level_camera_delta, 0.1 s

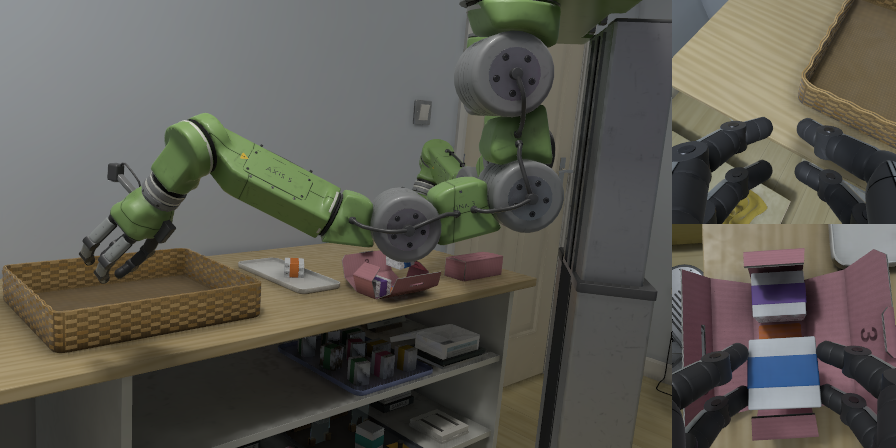R 185 343 1577, -30 93 -23, -61 0 80, 49, tips 18 -33 146, 18 32 146, -18 33 146, -18 -33 146. L -335 258 961, -59 77 25, 40 0 92, 17, tips 18 17 147, 18 -16 147, -18 -16 147, -18 17 146. Base. Camera 1242, 1 18 98, 100 -6 0

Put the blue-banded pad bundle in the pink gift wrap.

R501504501500500500499i500500500m500497500r500503500 L500500500500500500500t500500500i500500500m500500500r500500500 B500500500
